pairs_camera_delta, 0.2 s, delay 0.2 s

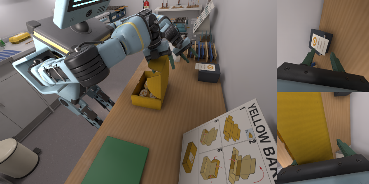R 123 -117 626, 41 75 52, 85 -11 -52, 90. L 340 -215 800, 73 64 24, -60 41 69, 50. Base. Camera 533, -9 -74 -67

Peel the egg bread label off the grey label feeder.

R: position x=-26 y=-69 z=-57 rotation rx=+6.4 ry=-4.3 rz=+3.1 grip=-8 | L: position x=-1 y=+0 z=+0 rotation rx=-0.1 ry=+0.1 rz=-0.1 | base forward=+0 left=+0 turn_left=+0.0
